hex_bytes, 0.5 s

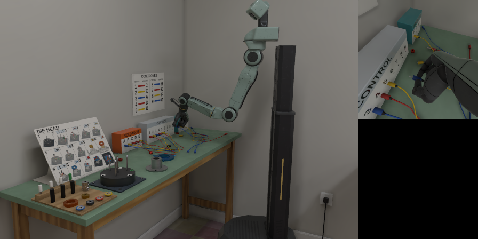R -29 492 2421, -50 87 -2, 50 31 81, 0, tips 22 42 128, 24 68 131, 8 54 76, -13 52 67. Base. Camera 586, 0 18 98, 100 0 0

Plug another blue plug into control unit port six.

80287DA4D8206C5892FFF800800800800800800800800800800800800800800800
